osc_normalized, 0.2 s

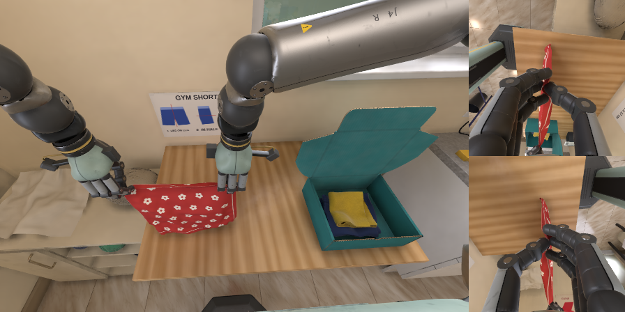R 409 -8 301, 0 10 -100, -100 0 0, 0, tips 0 -5 143, 23 3 144, 0 11 147, -23 3 145. L 411 264 301, -1 -10 -99, 100 2 -1, 0, tips 0 5 143, 23 -2 145, 0 -12 148, -23 -2 145. Base. Camera 133 -3 715, 66 -4 -75, -6 -100 0

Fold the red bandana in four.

[0.131, -0.007, -0.056, -0.014, -0.008, 0.001, 1.00, 0.000, 0.000, 0.000, 0.000, 0.000, 0.000, 0.000, 0.000, 0.000, 0.000, 0.000, 0.000, 0.129, 0.005, -0.051, 0.006, 0.001, -0.002, 1.00, 0.000, 0.000, 0.000, 0.000, 0.000, 0.000, 0.000, 0.000, 0.000, 0.000, 0.000, 0.000, 0.000, 0.000, 0.000]
